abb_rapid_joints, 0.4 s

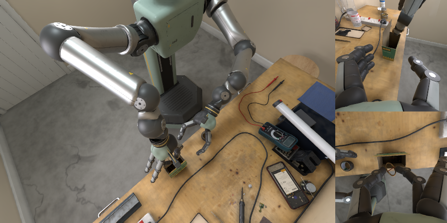R joints -20 132 16 103 -55 25 -137, 554 -443 133, 28 -1 -96, -4 -100 0, 20, tips 0 -21 145, 23 100 131, 0 17 147, -23 100 132. L joints 66 -4 -63 78 -43 -14 154, 553 -343 103, 18 -89 -41, -98 -20 0, 81, tips 0 50 145, 23 -48 147, 0 -48 147, -23 -48 147. Torso joints 515. Camera 673 -487 769, -40 23 -89, 64 76 -9
T_ROB_R: MoveAbsJ [-20.3,131.7,16.1,103.4,-55.5,24.5,-137.3], vmax, fine, tool0;
T_ROB_R: g_MoveTo 20.2;
T_ROB_R: Set_thumb [0.0,-20.6,144.9];
T_ROB_R: Set_index [23.0,100.4,131.3];
T_ROB_R: Set_middle [0.0,17.4,146.7];
T_ROB_R: Set_ring [-23.0,99.7,131.9];
T_ROB_L: MoveAbsJ [65.8,-3.8,-62.7,77.6,-43.0,-14.4,153.6], vmax, fine, tool0;
T_ROB_L: g_MoveTo 81.2;
T_ROB_L: Set_thumb [0.0,50.5,145.0];
T_ROB_L: Set_index [23.0,-48.4,146.7];
T_ROB_L: Set_middle [0.0,-48.4,146.7];
T_ROB_L: Set_ring [-23.0,-48.4,146.7];
Set_torso [514.7];

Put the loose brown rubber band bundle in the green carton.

T_ROB_R: MoveAbsJ [-21.3,131.9,16.3,102.6,-54.8,24.6,-137.2], vmax, fine, tool0;
T_ROB_R: g_MoveTo 16.4;
T_ROB_R: Set_thumb [0.0,-18.4,144.3];
T_ROB_R: Set_index [23.0,100.8,130.9];
T_ROB_R: Set_middle [0.0,15.0,145.8];
T_ROB_R: Set_ring [-23.0,100.7,130.7];
T_ROB_L: MoveAbsJ [65.4,-4.3,-63.0,77.3,-42.0,-14.7,152.9], vmax, fine, tool0;
T_ROB_L: g_MoveTo 80.6;
T_ROB_L: Set_thumb [0.0,50.7,145.1];
T_ROB_L: Set_index [23.0,-48.4,146.8];
T_ROB_L: Set_middle [0.0,-48.4,146.8];
T_ROB_L: Set_ring [-23.0,-48.4,146.8];
